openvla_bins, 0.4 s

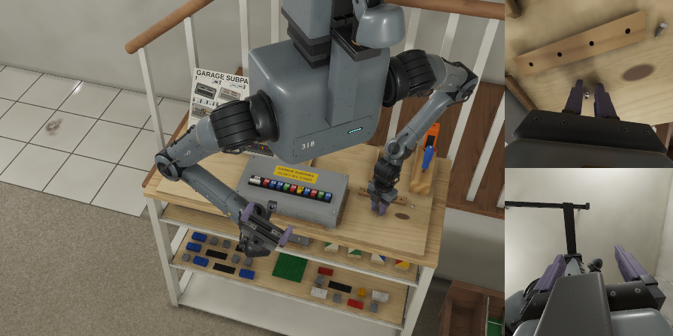R 38 122 1331, 12 -39 -91, 85 51 -10, 94. L 455 149 2061, 2 69 72, 69 51 -51, 24. Base. Camera 1625, -3 -69 -72

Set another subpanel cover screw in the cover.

128 128 128 128 128 128 255 127 128 129 126 129 127 44 128 128 128
